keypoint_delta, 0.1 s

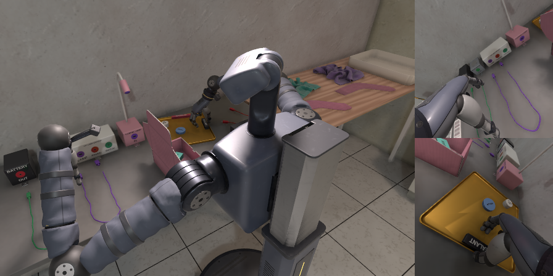R -44 765 1205, 16 99 4, -96 16 -24, 50, tips 15 14 125, 24 79 125, 6 79 125, -10 41 66, -22 39 60. L -442 584 644, 0 100 0, 59 0 -81, 96, tips 15 12 123, 23 -106 124, 6 -106 125, -10 -40 66, -21 -39 60. Base. Camera 1588, -1 58 81, 100 2 0

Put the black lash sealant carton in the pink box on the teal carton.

R500504500506499502497501500t500500500i500500500m500500500r500500500 L500500500t500500500i500500500m500500500r500500500l499500500 B500500500
